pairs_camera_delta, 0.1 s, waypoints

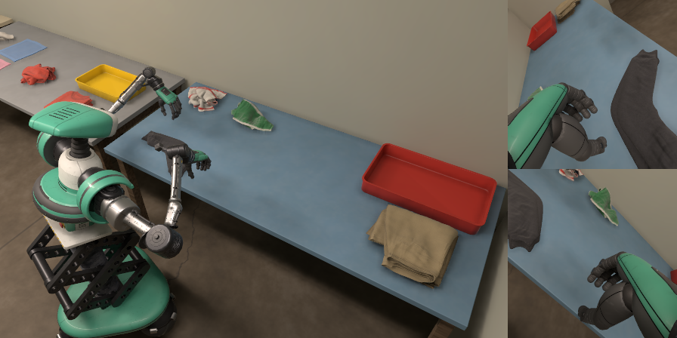R -237 10 1647, 2 73 68, 40 -63 66, 40, tips 15 19 124, 21 74 125, 4 75 126, -12 75 122, -28 77 109. L -414 -264 1979, -1 77 64, -86 -34 39, 40, tips 15 -19 124, 21 -75 125, 4 -74 125, -12 -75 122, -27 -77 109. Base. Camera 1296, -3 -73 -68

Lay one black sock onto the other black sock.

R: position x=-1 y=+0 z=+1 rotation rx=+0.0 ry=-0.1 rz=+0.0 grip=+1 thumb thumb_x=+0 thumb_y=-1 thumb_z=+0 index index_x=+0 index_y=-1 index_z=+0 middle middle_x=+1 middle_y=+0 middle_z=+0 little little_x=+0 little_y=+1 little_z=+0 | L: position x=-1 y=+1 z=+0 rotation rx=+0.0 ry=+0.0 rz=-0.1 grip=+1 thumb thumb_x=+0 thumb_y=+1 thumb_z=+0 index index_x=+0 index_y=+0 index_z=+0 middle middle_x=+0 middle_y=-1 middle_z=+0 ring ring_x=+0 ring_y=+0 ring_z=+0 little little_x=+0 little_y=+2 little_z=+1 | base forward=+2 left=-1 turn_left=-8.5
